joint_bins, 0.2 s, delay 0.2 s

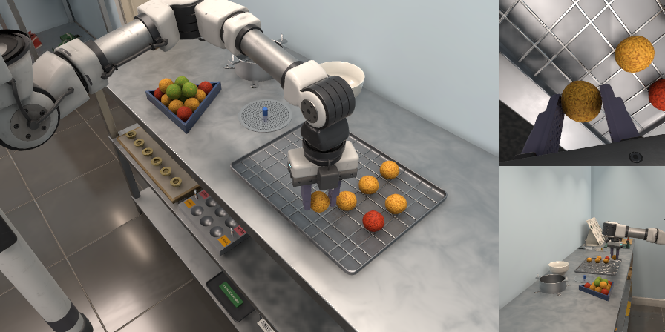R joints -2 97 95 105 85 83 26, 557 -383 905, 1 0 -100, 78 -62 1, 38. Torso joints 642. Base. Camera 116 -661 1495, 50 52 -69, 68 -73 -6

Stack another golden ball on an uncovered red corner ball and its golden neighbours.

101 131 123 148 125 129 135 80 128 128 128 128
